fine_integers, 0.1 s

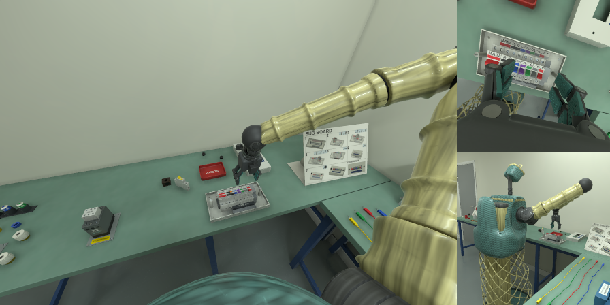R 552 -235 172, 17 0 -99, -3 -100 0, 76. Base. Camera 133 -26 675, 75 -23 -62, -30 -96 0
55205,-23451,17151,31287,-400,2618,7574,0,0,0

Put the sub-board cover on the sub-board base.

61162,-26284,17822,30798,-372,5047,7578,-5,1,-1
